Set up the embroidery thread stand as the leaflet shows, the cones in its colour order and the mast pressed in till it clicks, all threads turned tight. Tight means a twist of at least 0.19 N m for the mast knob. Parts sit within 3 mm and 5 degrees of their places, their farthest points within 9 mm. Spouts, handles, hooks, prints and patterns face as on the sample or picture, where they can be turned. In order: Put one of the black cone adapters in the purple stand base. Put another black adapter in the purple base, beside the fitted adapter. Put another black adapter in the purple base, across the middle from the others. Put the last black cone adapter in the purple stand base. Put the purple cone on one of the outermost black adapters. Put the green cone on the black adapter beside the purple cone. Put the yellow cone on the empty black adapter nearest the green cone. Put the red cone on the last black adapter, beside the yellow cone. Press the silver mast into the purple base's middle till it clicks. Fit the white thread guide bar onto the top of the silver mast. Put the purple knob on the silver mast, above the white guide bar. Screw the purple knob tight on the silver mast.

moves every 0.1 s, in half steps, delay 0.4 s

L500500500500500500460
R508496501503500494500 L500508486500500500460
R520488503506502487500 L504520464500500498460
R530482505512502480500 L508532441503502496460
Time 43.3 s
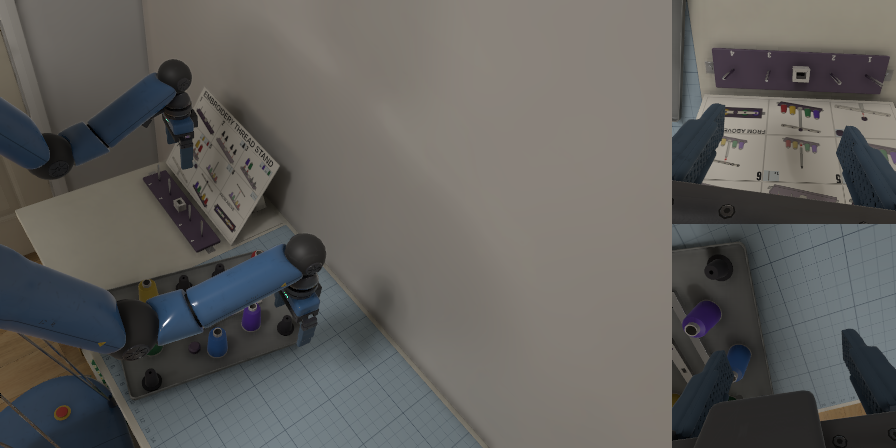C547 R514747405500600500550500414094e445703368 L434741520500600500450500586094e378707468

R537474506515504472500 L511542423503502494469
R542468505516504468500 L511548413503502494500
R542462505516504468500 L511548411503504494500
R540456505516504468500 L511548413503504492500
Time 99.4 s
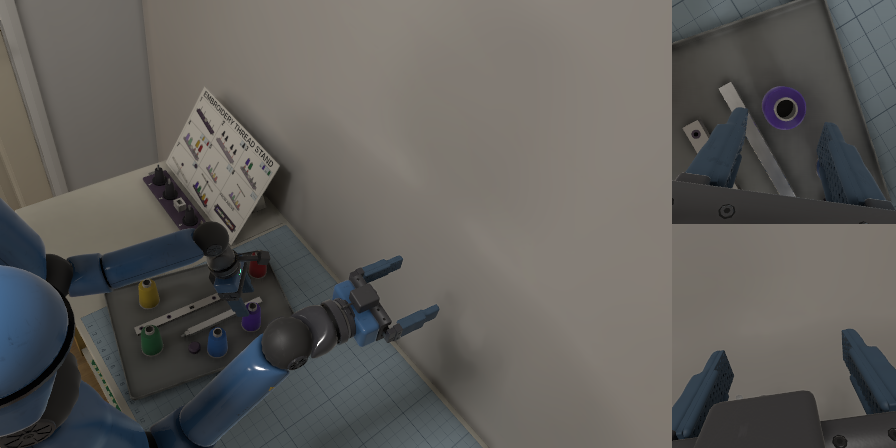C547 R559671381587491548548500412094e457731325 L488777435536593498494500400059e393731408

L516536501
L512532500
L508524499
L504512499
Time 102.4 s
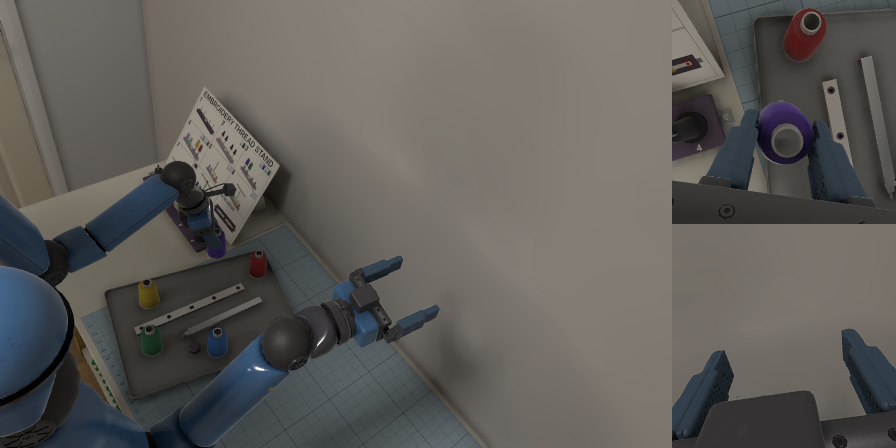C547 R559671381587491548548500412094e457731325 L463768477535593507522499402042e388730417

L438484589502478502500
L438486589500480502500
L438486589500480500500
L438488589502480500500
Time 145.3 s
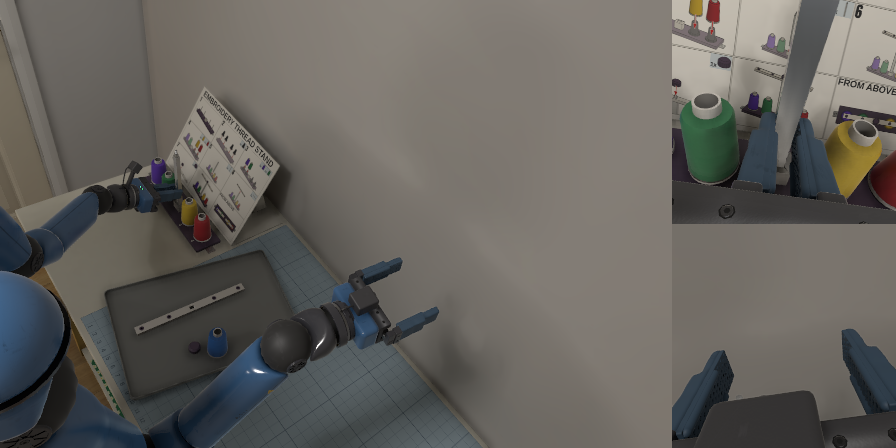C547 R559671380587491548548501412094e457731325 L430781527574532560563500422016e374731420

hold
L500496498500500500500
hold
hold
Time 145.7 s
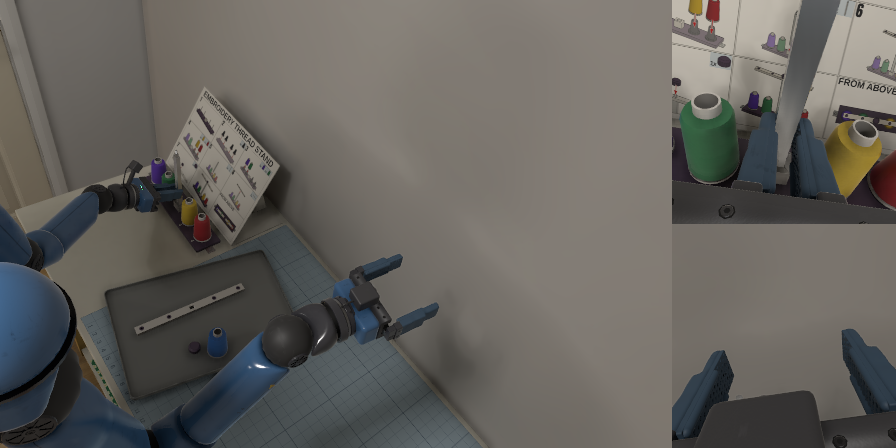C547 R559672382587492548548500412094e457731325 L430781527573533559563500422016e374732418

hold
L500498498
hold
hold
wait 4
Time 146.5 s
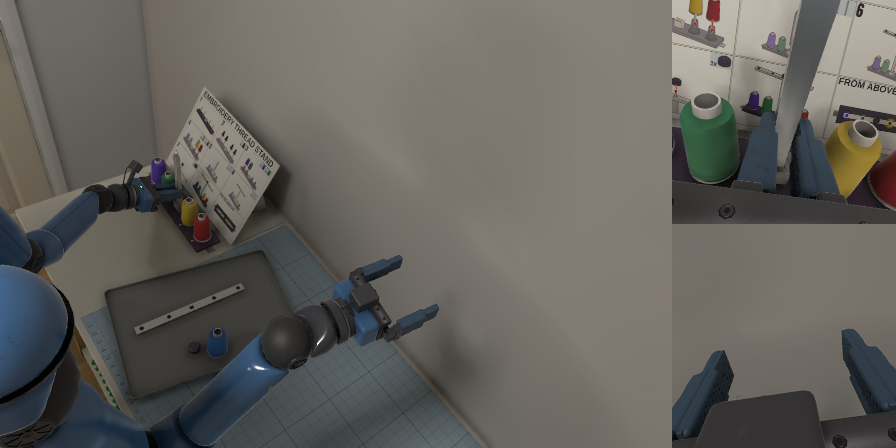C547 R559671381587491548548500412094e457731325 L430781527573533559563500422016e374732419

hold
hold
L500498500500500500512
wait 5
L491496492
L475486480498500502500
L465478470500500502507
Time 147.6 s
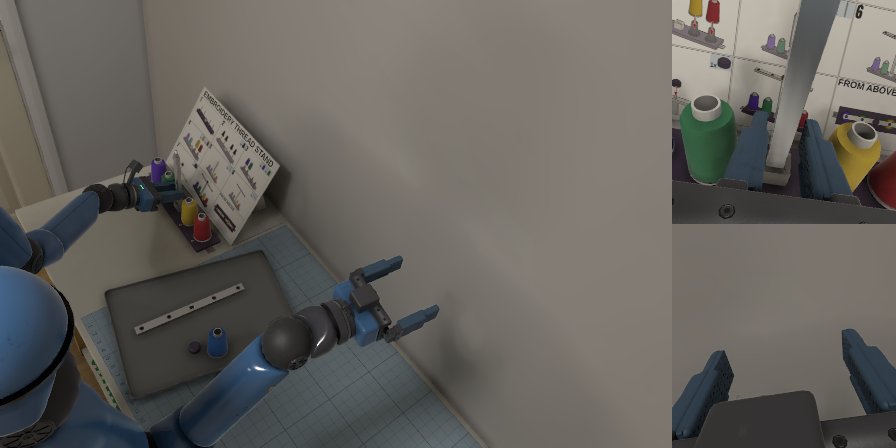C547 R559671381587491548548500412094e457731325 L430781527573533559563500422028e374732419

L465478468
L471484477
hold
L498500500
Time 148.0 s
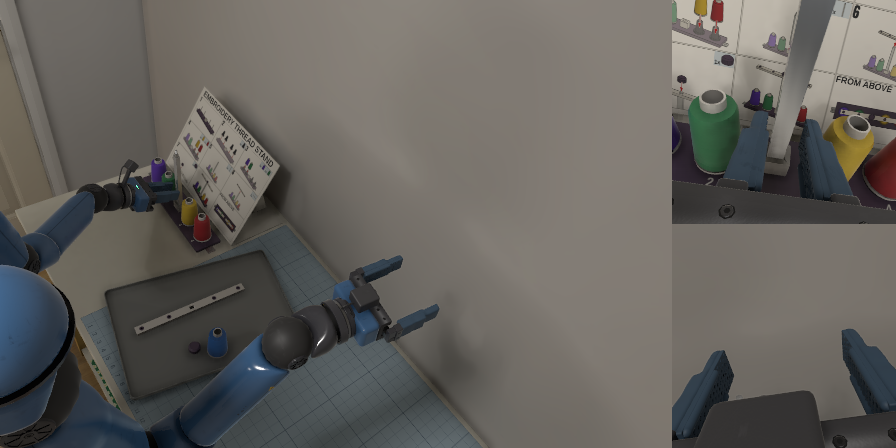C547 R559672381587492548548500412094e457731325 L427779524573534559563500422028e373732416

hold
hold
hold
hold
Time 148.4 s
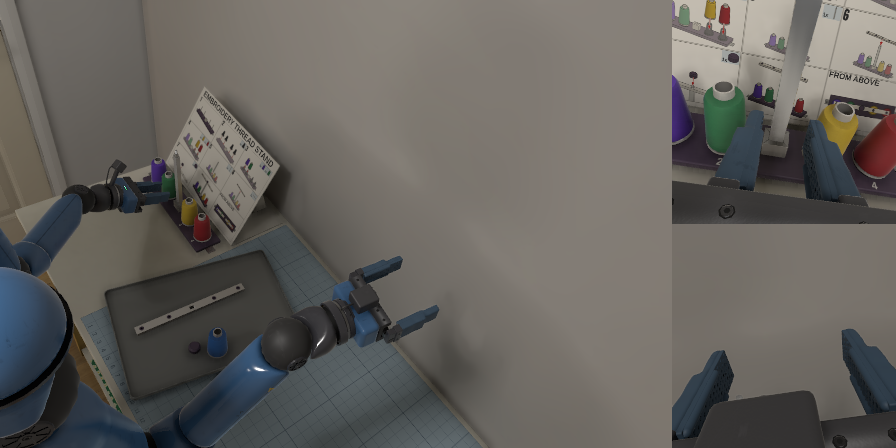C547 R559671381587491548548500412094e457731325 L422776520573534559563500422035e371733409

hold
hold
L498500500
hold
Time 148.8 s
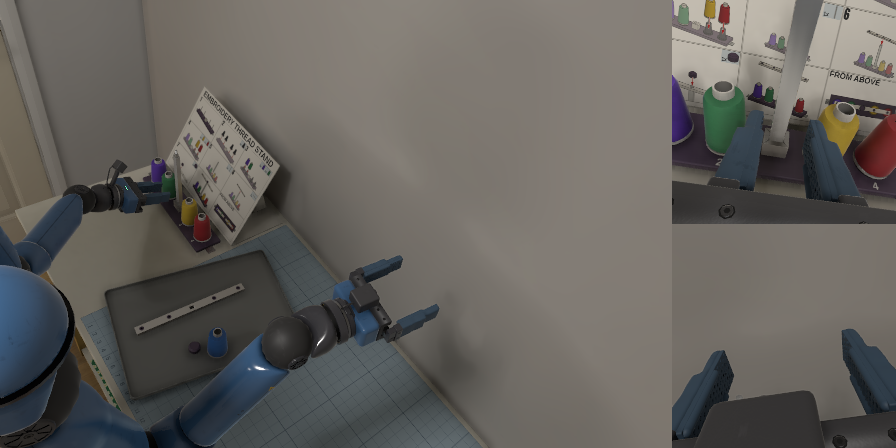C547 R559671381587491548548500412094e457731325 L422776520573534559563500422035e371733409

hold
L500500500
hold
L500498500
R500490500e500490500 L500490500e500490502
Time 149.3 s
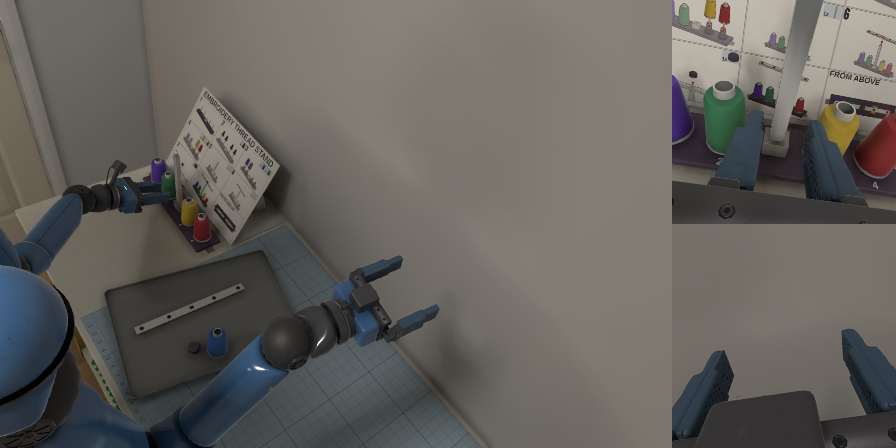C547 R559671381587491548548500412094e457731325 L422777520573534559563501422035e371733409

R500474500e500474500 L500476500e500474502
R500458500e502462500 L500460500e500462502
R498452500e504458503 L498452500e500458500
R498452498e504458503 L498452500e500458500
R500462500e498460500 L500460500e500458502
R500478500e492468497 L500476500e499466504
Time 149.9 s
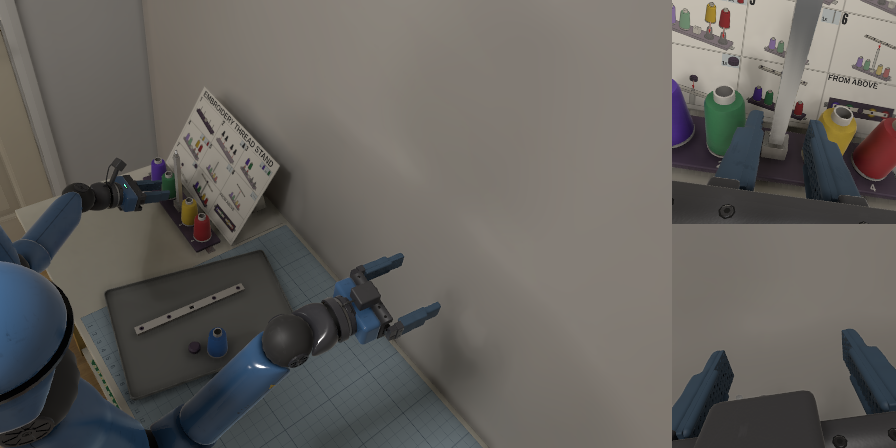C547 R559669381587491548548500412094e457729325 L422774520573534559563500422035e371731409

hold
hold
hold
hold
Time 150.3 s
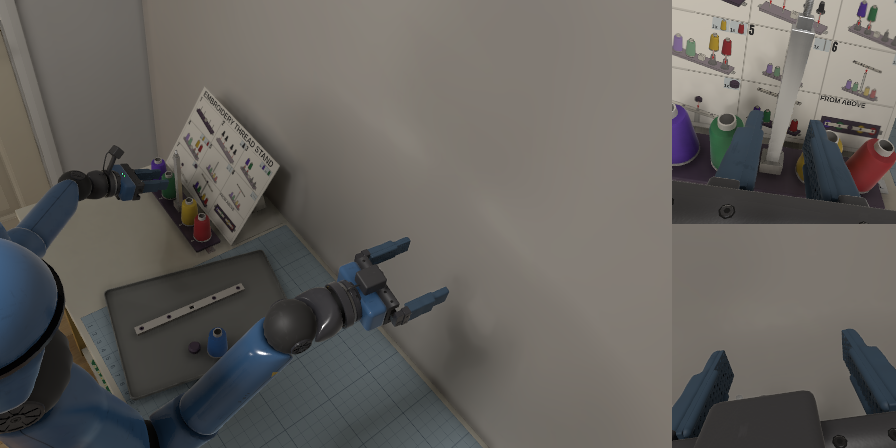C547 R559659381587491548548500412094e458719325 L422764520573534559563500422035e371722409

L500498498
L508502491503504507500
L522510477511510520500
R500498500 L537520464519516534500
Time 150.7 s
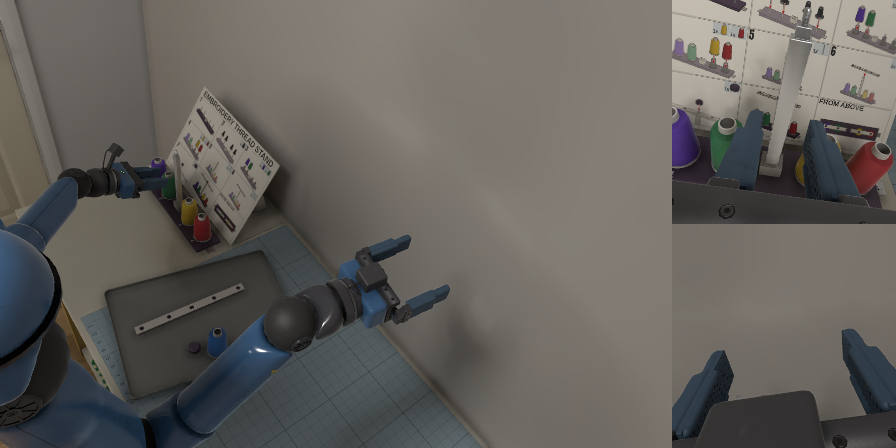C547 R559658381587492548548500412094e457718325 L422763520573534559563501422035e371720409

L545526453526522547500
L545524451529528554500
L541524450529532554500
L536524453527534553500
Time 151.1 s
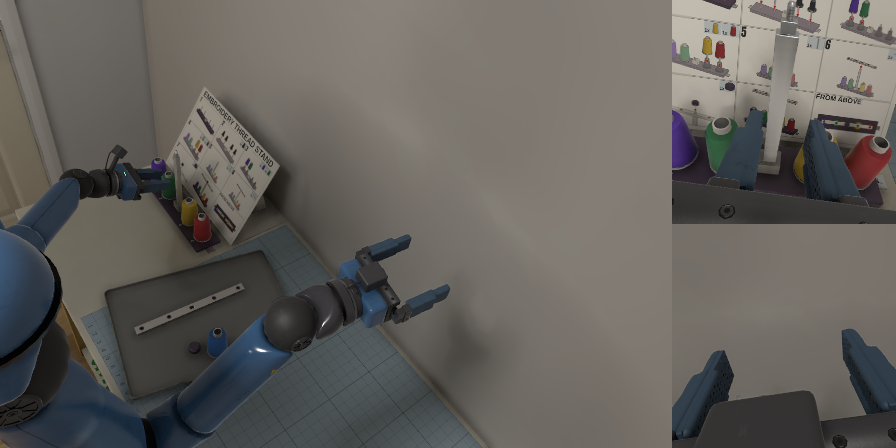C547 R559658381587491548548500412094e457718325 L424764518573537558560508420035e372720408

L532524453525536553500
L530522454524540551500
L528520454524544549500
L526520454522544548500
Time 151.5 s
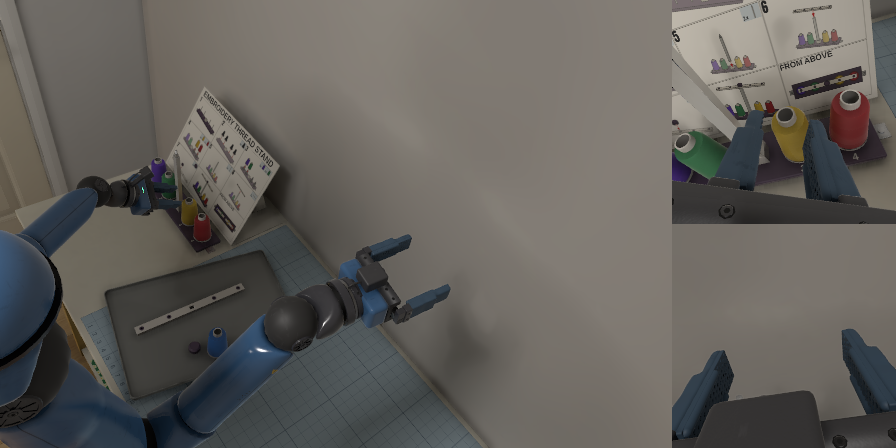C547 R559658381587491548548500412094e457718325 L434770507567552553533543416035e371720402

L522518453520546548500
L520518453519548546500
L520518453515550545500
L518518452513552543500
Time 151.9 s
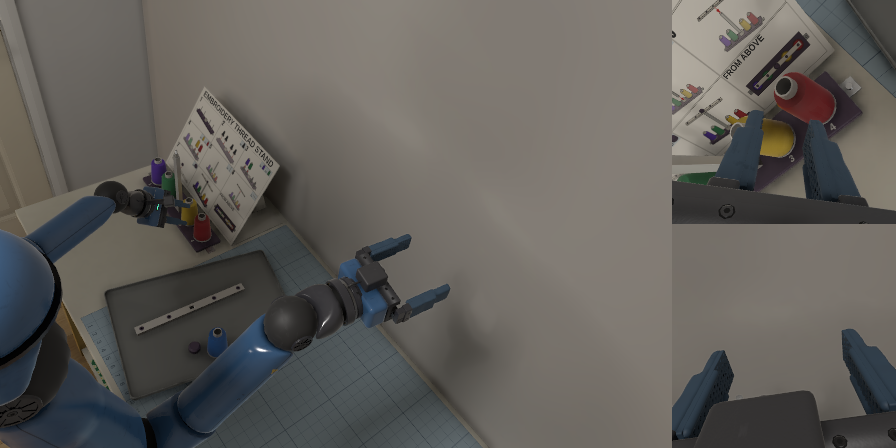C547 R559658381587491548548500412094e457718325 L441775497558567546487563424035e371720400

L516516452511554540500
L515518450509556540500
L515516448508558538500
L513516447506558536500
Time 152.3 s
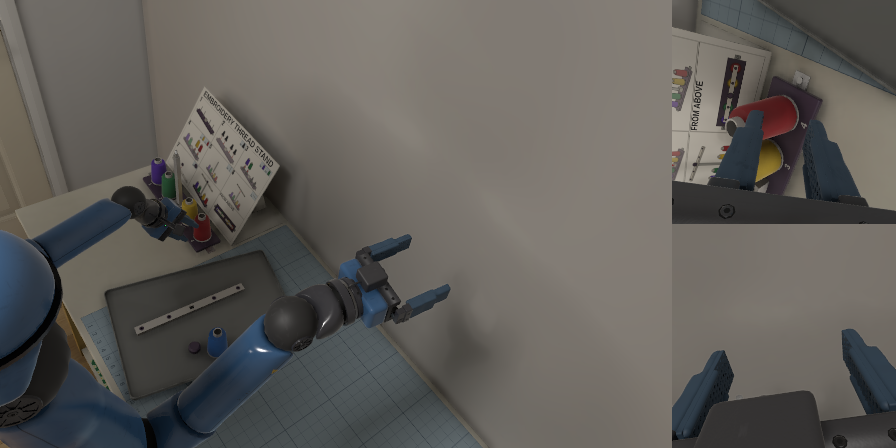C547 R559658381587491548548500412094e457718325 L446779486545582536435558450035e372720401

L511516445504560535500
L512516443502562533500
L510516443499562530500
L508516441497562530500
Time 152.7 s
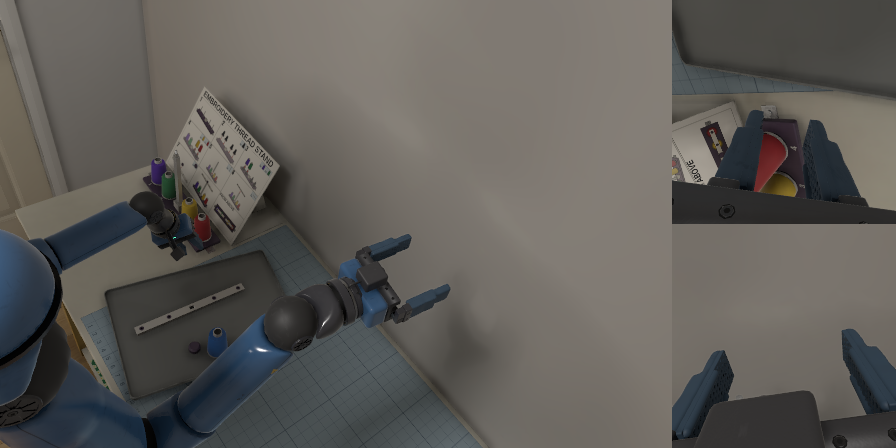C547 R559658381587491548548500412094e457718325 L450783474532591526407536489035e375720403

L507516436495564528500
L508518432492564525500
L508522428490562523500
L507526436491554519500
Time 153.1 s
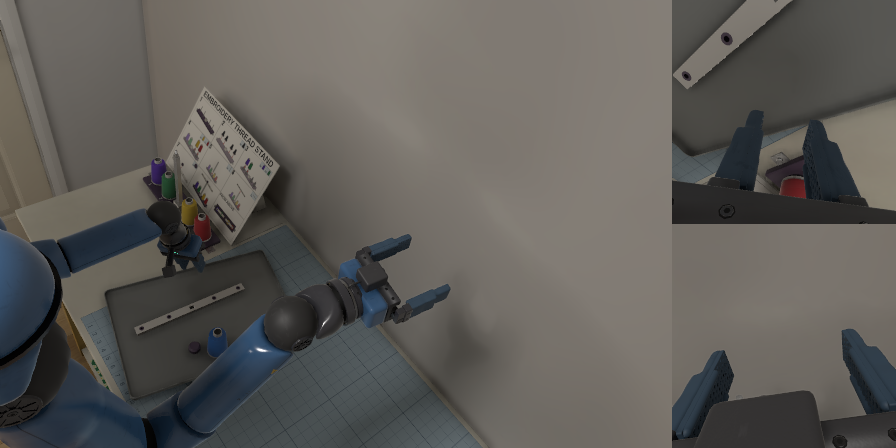C547 R559658381587491548548500412094e457718325 L452786464520597517405515529035e378720404

L504528454492538513500
L503524472493522507500
L500514488495510503500
hold
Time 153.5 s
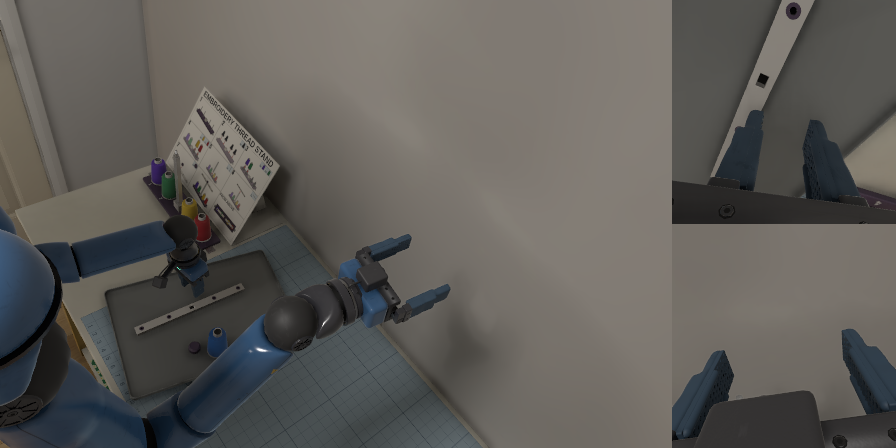C547 R559658381587491548548500412094e457718325 L454792447504600504432500573035e383719406

hold
L500508502
L500518502
L500518500502500498500
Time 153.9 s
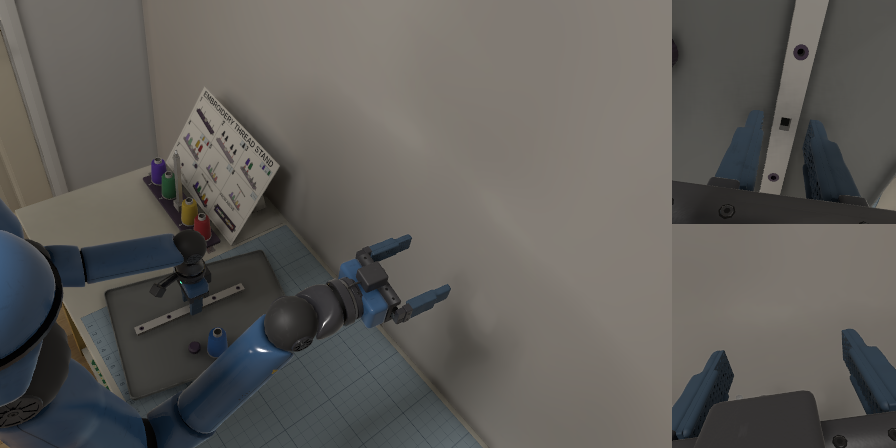C547 R559658381587492548548500412094e457718325 L454796442500600500444500583035e385719406

L498514500
L498508500
hold
L500500500
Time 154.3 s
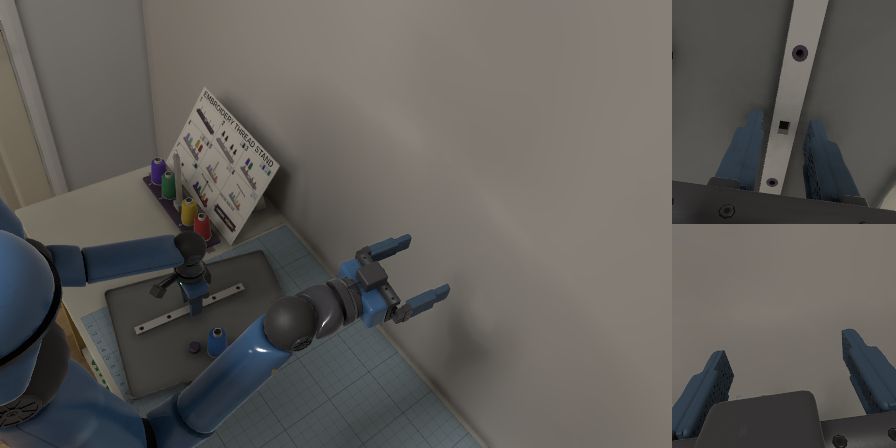C547 R559658381587491548548500412094e457718325 L454798442500600500444500583035e386719407

hold
L500500500500500500478
hold
L500500500
hold
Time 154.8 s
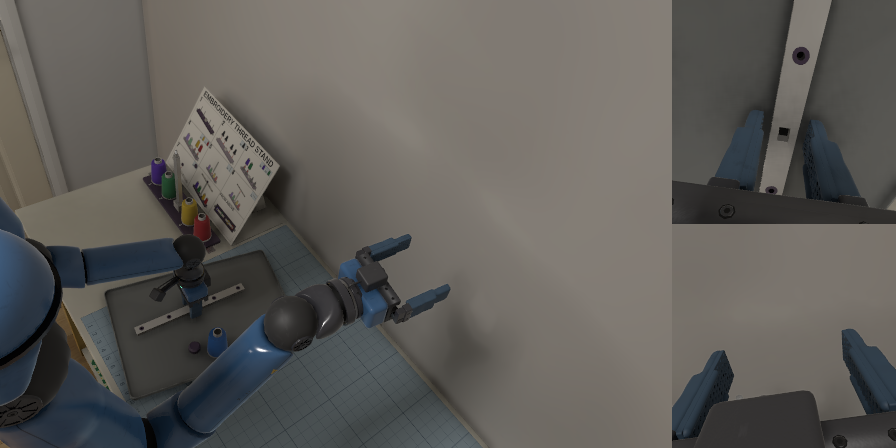C547 R559658381587491548548500412094e457718325 L454800442500600501444500583035e386719406

hold
hold
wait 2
L500496500
L500476500500500500490
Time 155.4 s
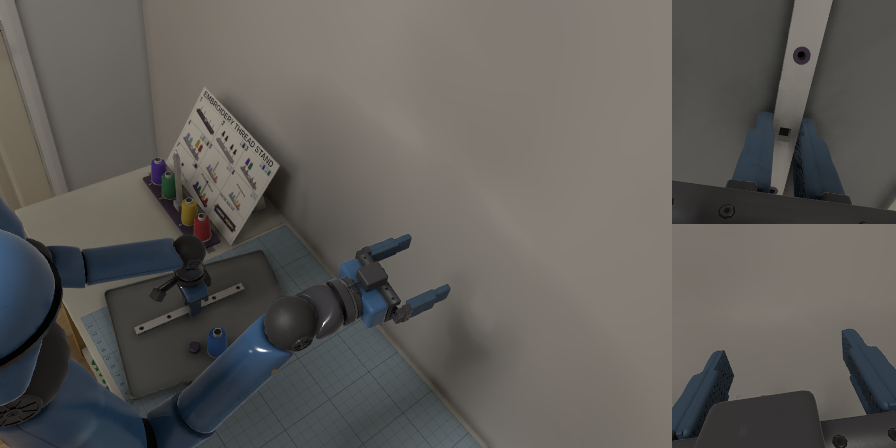C547 R559658381587491548548500412094e457718325 L454800442500600501444500583020e386719407

L499452504500498500500
L504432525500488500500
L508422548500478500500
L513426567500472500500
L515436578500466502500
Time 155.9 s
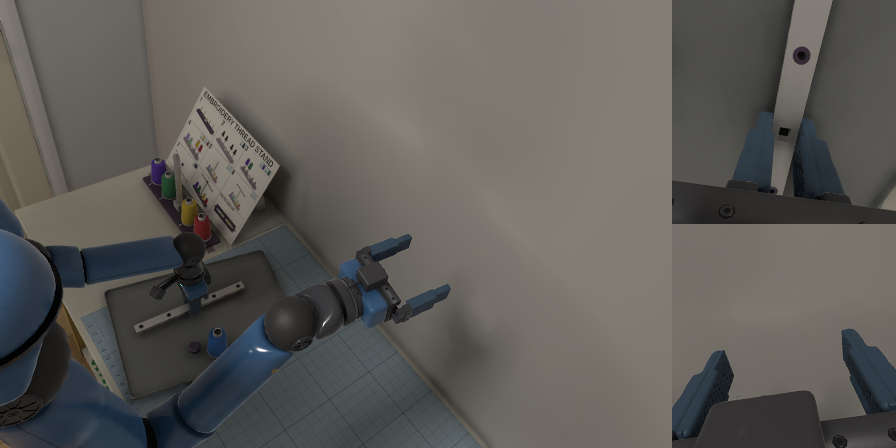C547 R559658381587491548548500412094e457718325 L454795442500600501443500582020e384719406

L515444580500464502500
L514450575500464500500
L512454571500464500500
L511454569500464500500
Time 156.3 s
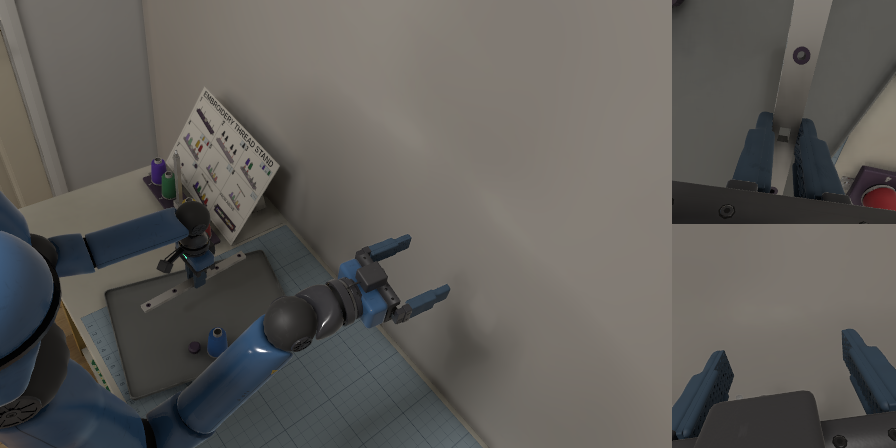C547 R559658381587491548548500412094e457718325 L456781454501600501430500572020e387718409

L507456568502464500500
L503458565502464500500
L501458565500464500500
L497458564500464500500
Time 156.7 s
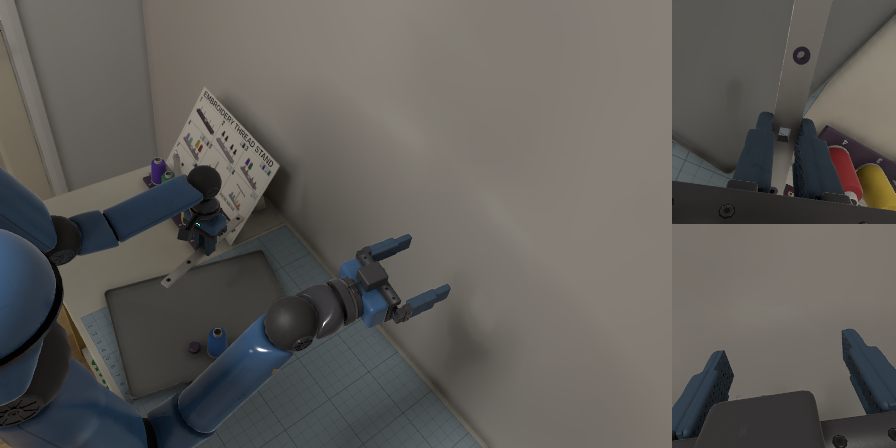C547 R559658381587492548548500412094e457718325 L459770470500600500413500550020e396714419

L495458564500464500500
L491458563502464500500
L485458562502464500500
L481460562500464500500
